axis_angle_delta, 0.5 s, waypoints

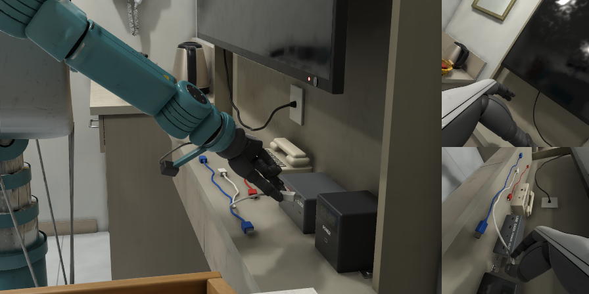R 320 -601 87, 44 -55 -71, 78 62 0, 5, tips 15 33 124, 16 60 125, 6 45 63. L 380 137 227, 47 -86 -18, -88 -45 -11, 96, tips 15 12 123, 21 -106 124, 4 -106 125. Base. Camera -257 -1345 405, 51 82 -25, 85 -53 0

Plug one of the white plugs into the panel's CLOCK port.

right position: 0.6 1.4 0.2; rotation: 0.00 0.00 1.00 18.7; gripper: 0.0; thumb: 0.0 0.7 -0.2; index: 0.1 -0.7 -0.2; middle: 0.0 0.0 0.0
